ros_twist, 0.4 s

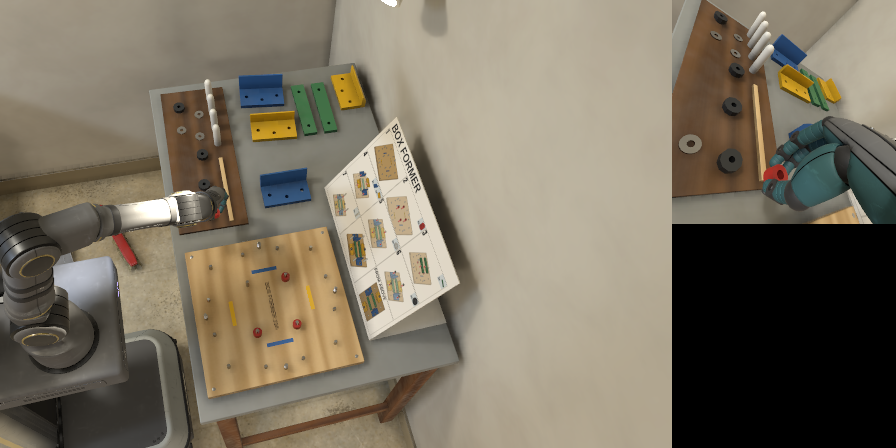R 429 207 89, 0 0 -100, 67 74 0, 12, tips 13 28 104, 20 51 105, 5 53 105. Base. Camera 406 -526 1375, 20 44 -88, 96 -26 9

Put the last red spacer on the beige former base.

twist: {linear: {x: 0.062, y: -0.239, z: 0.001}, angular: {x: 0.01, y: 0.00, z: -0.50}}
gripper: {position: 0.000}
thumb: {thumb_x: 0.000, thumb_y: 0.000, thumb_z: 0.000}
index: {index_x: 0.000, index_y: 0.000, index_z: 0.000}
middle: {middle_x: 0.000, middle_y: 0.000, middle_z: 0.000}
cmd_vel: {linear: {x: 0.000, y: 0.000}, angular: {z: 0.000}}
